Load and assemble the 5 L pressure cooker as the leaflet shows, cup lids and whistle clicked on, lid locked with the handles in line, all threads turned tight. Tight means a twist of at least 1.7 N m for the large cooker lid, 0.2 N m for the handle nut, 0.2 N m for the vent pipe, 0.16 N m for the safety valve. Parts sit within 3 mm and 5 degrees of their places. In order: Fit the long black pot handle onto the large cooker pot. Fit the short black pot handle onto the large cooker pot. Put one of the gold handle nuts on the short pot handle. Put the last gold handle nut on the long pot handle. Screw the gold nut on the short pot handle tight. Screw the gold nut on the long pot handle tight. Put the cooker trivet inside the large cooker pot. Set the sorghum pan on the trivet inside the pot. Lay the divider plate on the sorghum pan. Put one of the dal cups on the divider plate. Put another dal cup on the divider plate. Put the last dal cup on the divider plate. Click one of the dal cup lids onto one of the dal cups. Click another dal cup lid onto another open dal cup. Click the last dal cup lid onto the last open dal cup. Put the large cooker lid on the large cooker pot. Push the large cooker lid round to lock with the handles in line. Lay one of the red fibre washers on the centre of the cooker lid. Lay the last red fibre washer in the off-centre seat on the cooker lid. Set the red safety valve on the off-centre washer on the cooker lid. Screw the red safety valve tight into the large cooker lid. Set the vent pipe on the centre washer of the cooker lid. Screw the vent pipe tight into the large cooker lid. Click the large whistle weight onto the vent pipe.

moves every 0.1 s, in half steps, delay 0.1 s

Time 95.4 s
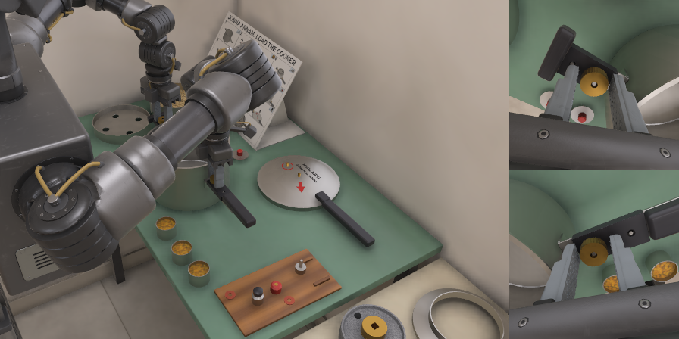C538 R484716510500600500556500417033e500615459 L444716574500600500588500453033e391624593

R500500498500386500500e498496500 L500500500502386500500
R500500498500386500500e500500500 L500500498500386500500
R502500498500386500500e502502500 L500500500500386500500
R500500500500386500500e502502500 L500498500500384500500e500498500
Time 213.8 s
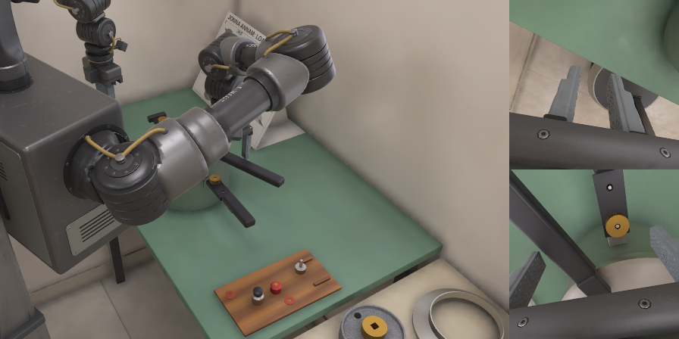C538 R490707515498600499415498447110e527613473 L408701571500600500573500432028e353610584

R500544500
R500544500
R502538500
R500530500
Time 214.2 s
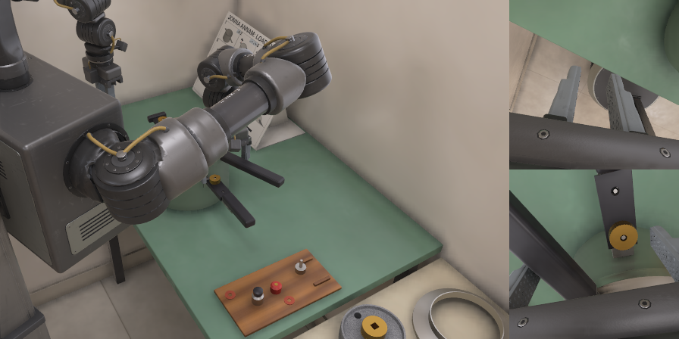C538 R490717516500600499415500447110e526620476 L407701571500600500573500432028e353609584

R500516498
hold
R500500500
R500500500
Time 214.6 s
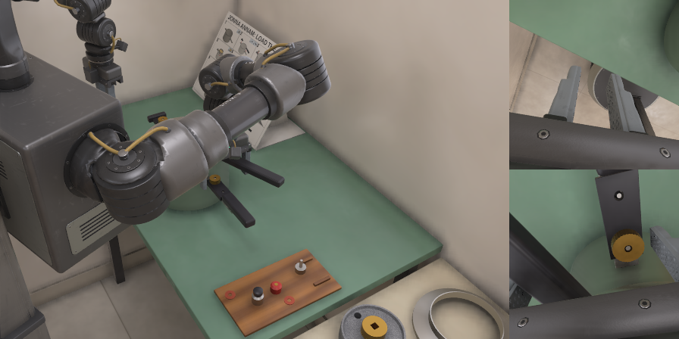C538 R490720515500600499415500447110e526621476 L408701571500600500573500432028e353609584

hold
R500500500500500500488
hold
R498500498
hold
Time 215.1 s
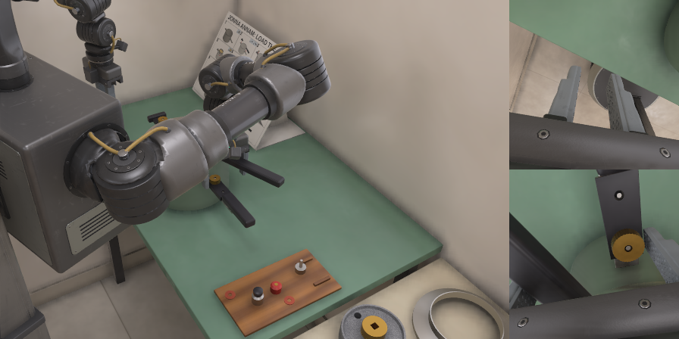C538 R490720515500600499415500447098e526621476 L408701571500600500573500432028e353609584

R498500498500500500488
R495500497
R495498497503502495488
R491496495507500493500
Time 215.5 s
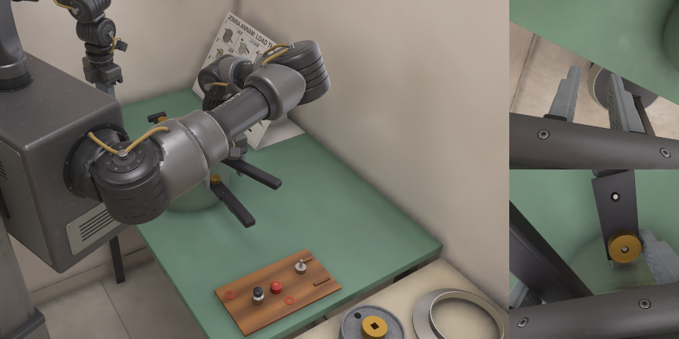C538 R489720515500600499415499447081e526622477 L407701571500600500573500432028e353609584

R493494497508500489490
R489494494508500489500
R493494495508500489490
R489496494506500489500
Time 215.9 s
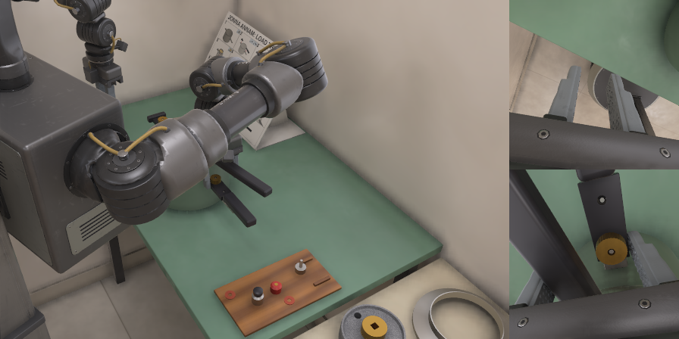C538 R487719513506600504416508447059e524620478 L408701571500600500573500432028e353609584

R493496495506500489491
R489496494506500489500
R493496495506500489493
R491498495505500491500
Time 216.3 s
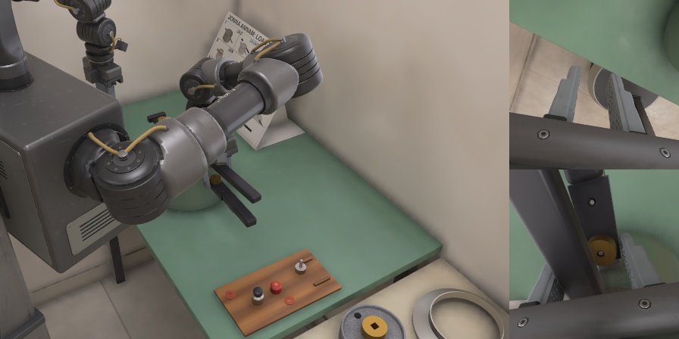C538 R485719513512599508416514447046e521620480 L408701571500600500573500432028e353609584

R491498495505500491494
R491498495
R493498497503500493496
R493498497503500493500
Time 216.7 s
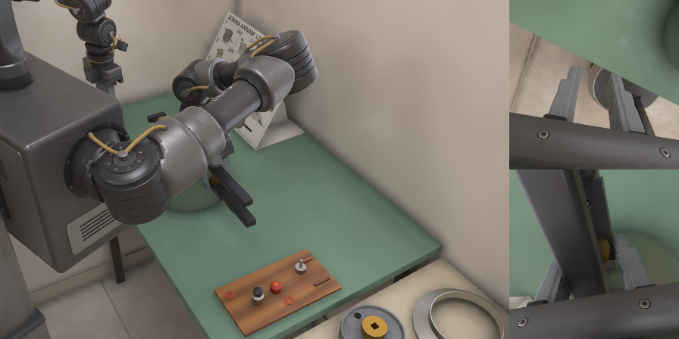C538 R484719512515598509417518448040e520619482 L408701571500600500573500432028e353609584

R493498497503500493492
R493498497503500493500
hold
R496498499507500491500
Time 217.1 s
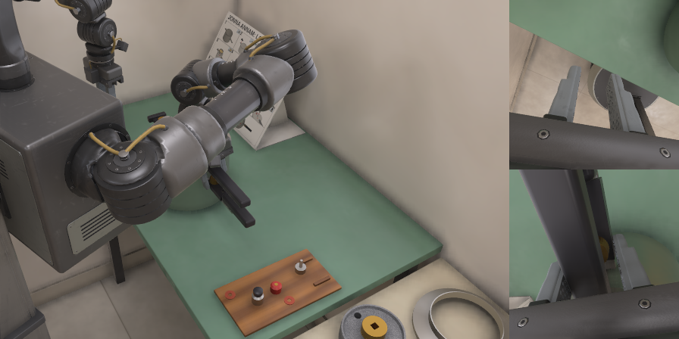C538 R484719512515598509416518448039e519619482 L408701571499600500573500432028e353609584

R496498501508500489500
R498496500508498487500
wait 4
R498496502508498487521
hold
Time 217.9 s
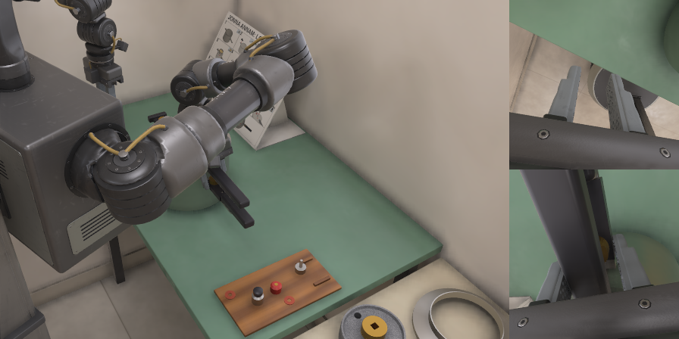C538 R484719511515598509416518448039e519619482 L408701571499600500573500432028e353609584

hold
hold
R502500500503500493500
R504502499
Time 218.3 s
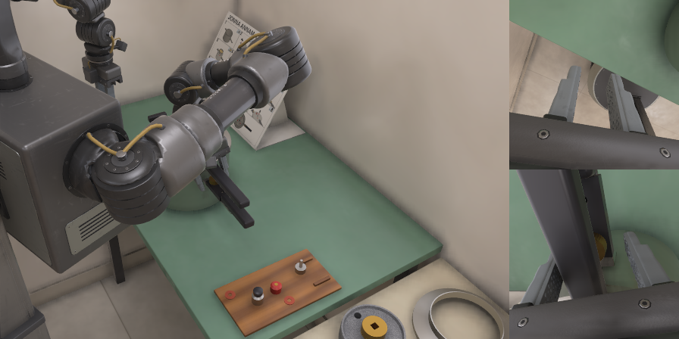C538 R483718512520597512418524448060e516619484 L407701571500600500573500432028e353609584

hold
R500500500
hold
hold
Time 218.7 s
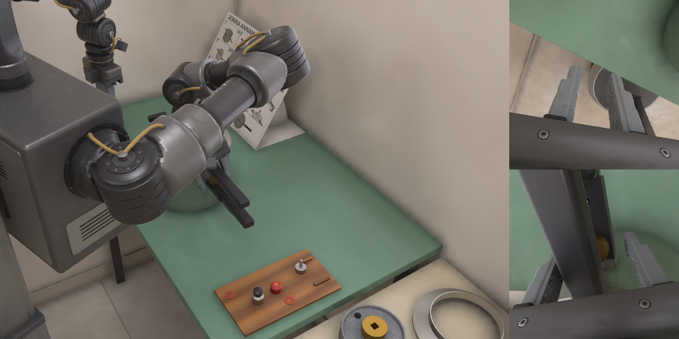C538 R484719512521597513418525449060e516619485 L408701571500600500573500432028e353609584

R498488498
R495472497e491468497
R489446492e481426493
R484424488e477404486
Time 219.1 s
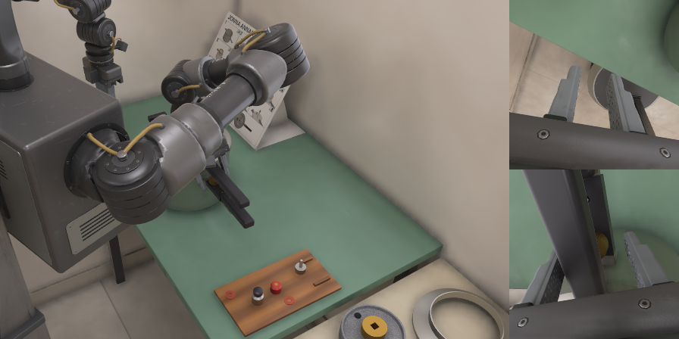C538 R483715511521597513418525449060e514612484 L408701571500600500573500432028e353610584

R491406481498500502500
R508402474
R547422454497502505500
R582446434495504507474
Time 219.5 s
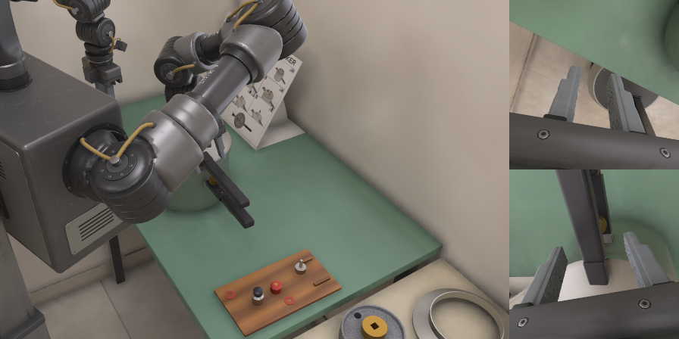C538 R482700508521597513418524448060e514599479 L407701571500600500573500432028e353609584

R602474420495504509500e597486378
R606492416495504509500e596502373
R603508412495504507500e590518370
R601518410495504507500e581532367
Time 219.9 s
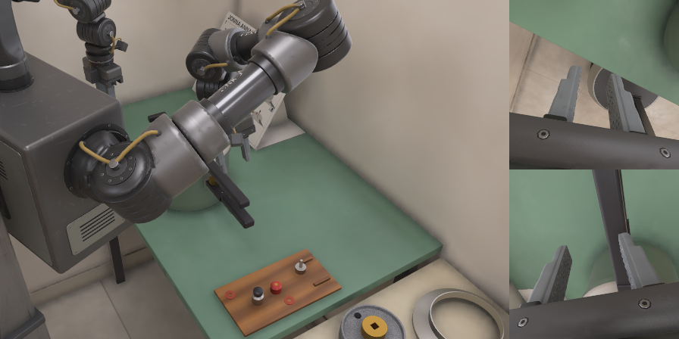C538 R499693494516598510416519450043e531594457 L408701571500600500573500432028e353609584

R596528409495504507500e571542365
R592536406495504507500e561550364
R585550403495504507500e549560370
R577560404495504507500e538562374
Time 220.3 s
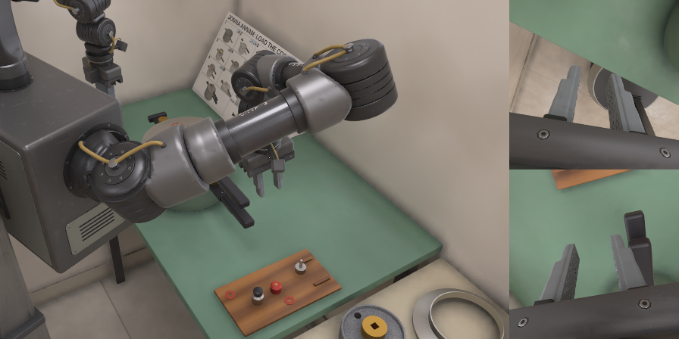C538 R518697476511599507413512452034e545602430 L407701571500600500573500432028e353610584

R564572406495504507500
R550582409495504507500
R528594412495504507500
R511602419495504507500e508588426
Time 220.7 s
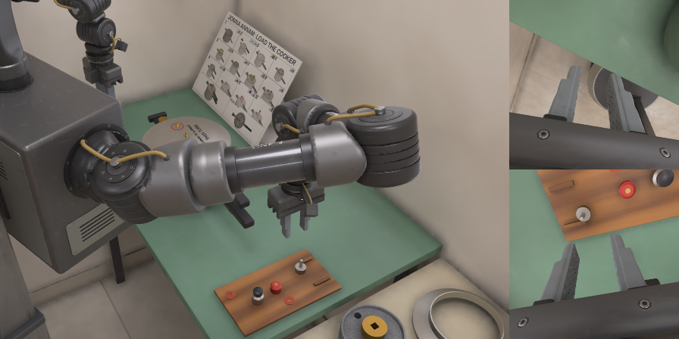C538 R531711458505600503412506453034e551616407 L408701571500600500573500432028e353610584

R493600434495504505500e505588446
R484586450497502505500e501576469
R478564467498502502500e501552484
R483540483498502502500
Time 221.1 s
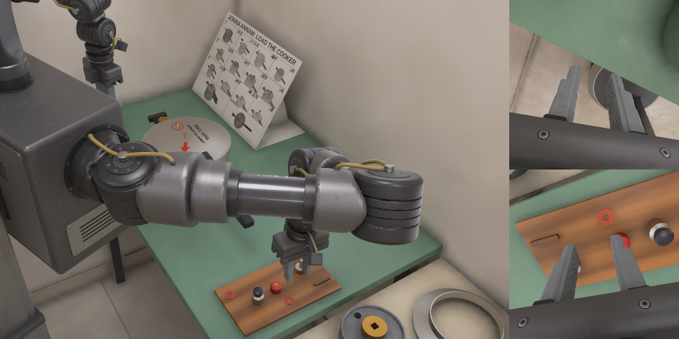C538 R531730444501600500411501455034e552632396 L408701571500600500573500432028e353610584

R490518491
hold
hold
hold
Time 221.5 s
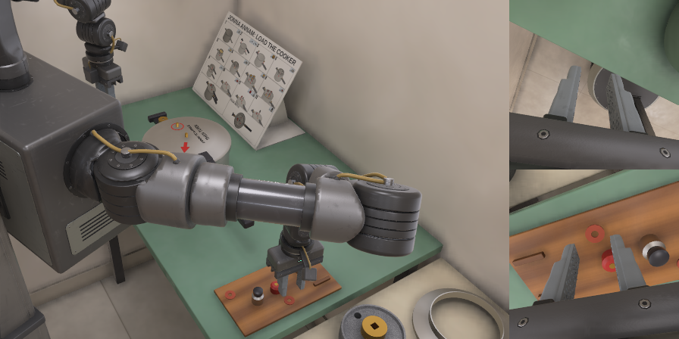C538 R529735442500600499410500456034e552636395 L408701571500600500573500432028e353609584

hold
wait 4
R500512502
R498524502
R498538500
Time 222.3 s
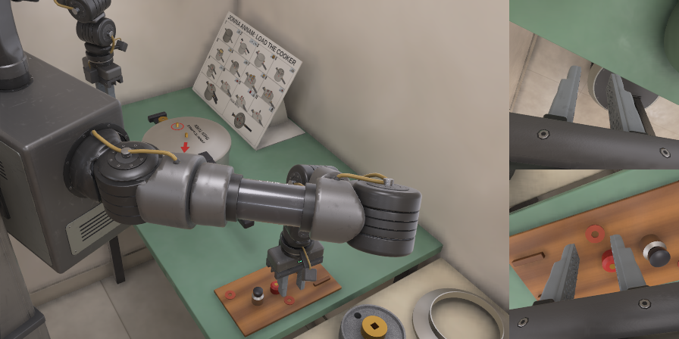C538 R529737442500600499410500456034e552636395 L408701571500600500573500432028e353609584

R500542498e502534498
R500538500502500500500e499538492
R500526500e497530494
R500512500
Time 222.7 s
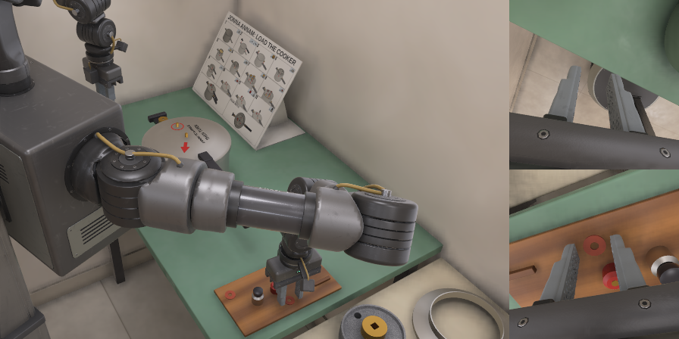C538 R529744442500600500410500456034e552642396 L408701571500600500573500432028e353610584

hold
hold
R500500500500500500484
hold
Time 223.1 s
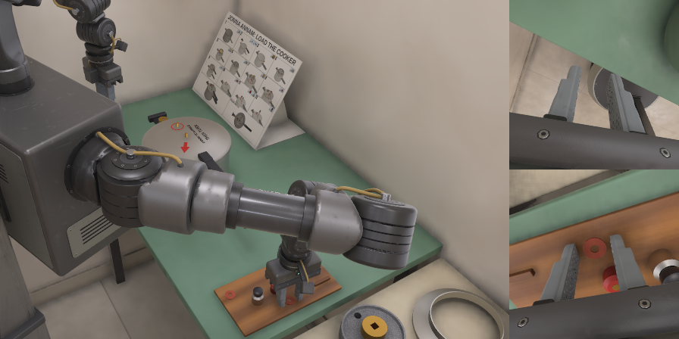C538 R529745442500600500410500456034e552644395 L408701571500600500573500432028e353610584

hold
hold
hold
hold
R500500500500500500493
R500500500500500500504
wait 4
R498486500
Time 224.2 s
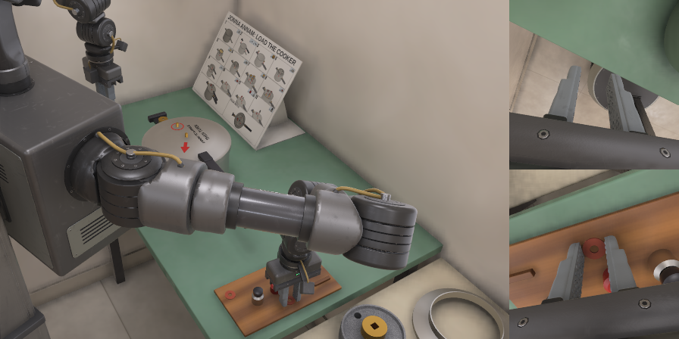C538 R529745442500600500410500456023e552644395 L408701571500600500573500432028e353610584

R498468502
R497440505
R492416511
R482396525
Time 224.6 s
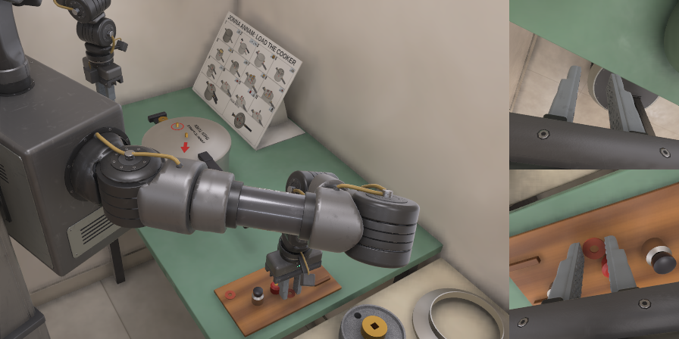C538 R528737442500600500410500456023e552641394 L408701571500600500573500432028e353610584

R472388541e505428544
R465390557e502410573
R457396568498498500500e498402587
R450406577e486396602
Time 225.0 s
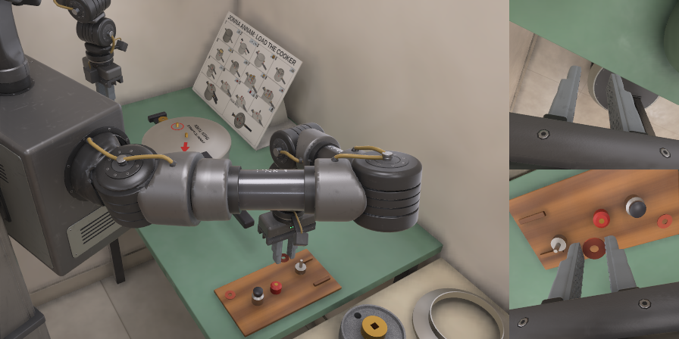C538 R522714453500600500410500456023e552623406 L408701571499600500573500432028e353610584

R445414584e477402607
R441424587e469416608
R438432593e463432607
R437442596e457442606
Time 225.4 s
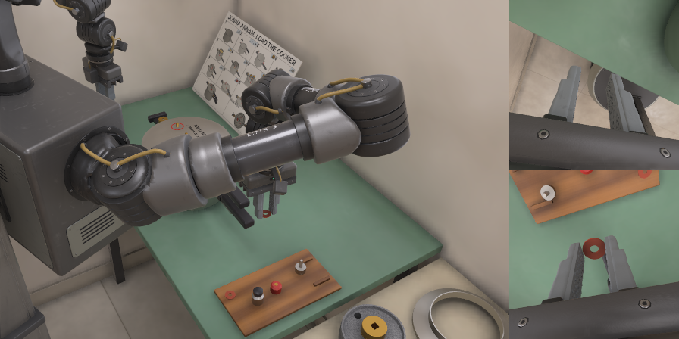C538 R512700467500600500411500455023e548609422 L408701571500600500573500432028e353610584

R433448600
R432454603
R432458606
R431466607
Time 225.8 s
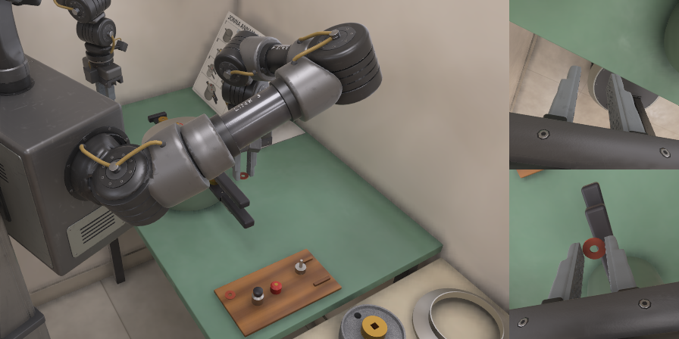C538 R498689490500600499411500455023e536597448 L408701571500600500573500432028e353610584

R429474609e429478599
R429484607e425484596
R431490609
R429498609
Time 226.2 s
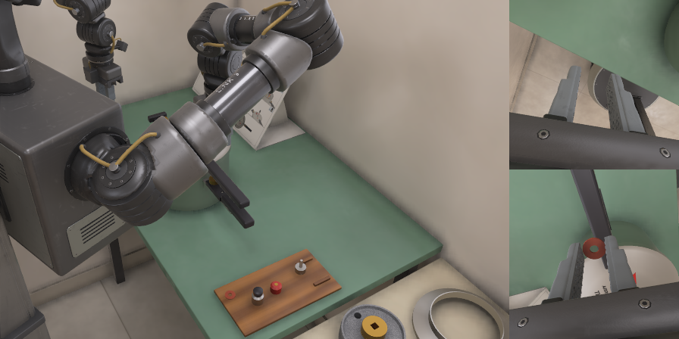C538 R484685511500600499411500455023e522594467 L408701571500600500573500432028e353610584

R429508609
R431520607
R432532604e408530580
R440542593e412534569
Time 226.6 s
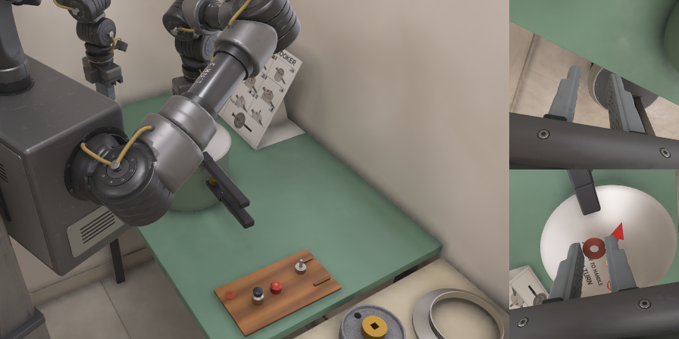C538 R472687529500600499411499455023e509597481 L408701571500600500573500432028e353610584

R450548579
R466540554
R481530534502498500500
R494516515
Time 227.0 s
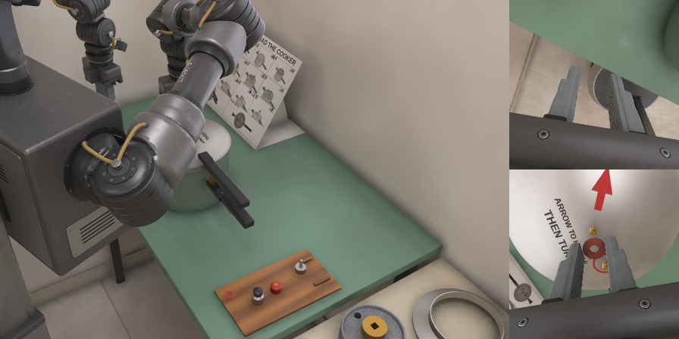C538 R463695544500600499411500455023e494604493 L407701571500600500573500432028e353610584

hold
hold
hold
hold
R500500500
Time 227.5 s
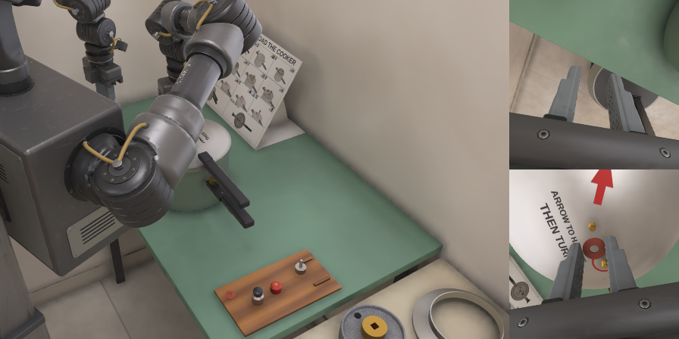C538 R463697545500600500411500454023e492606494 L408701571500600500573500432028e353610584

R500502498
R503510493
R506518487
R508524485500502500500
R506524487
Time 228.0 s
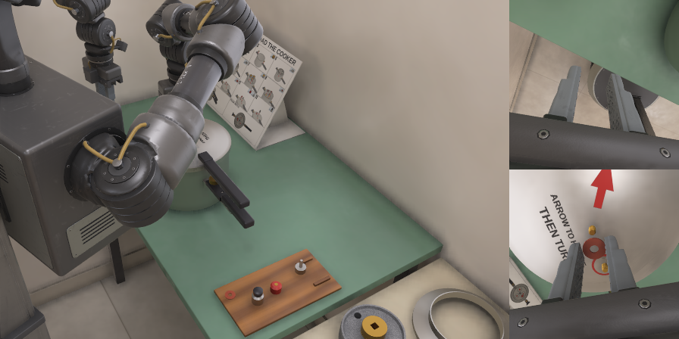C538 R463699543500600500411500455023e494608494 L407701571500600500573500432028e353610584

R505522493
R502520498
hold
hold
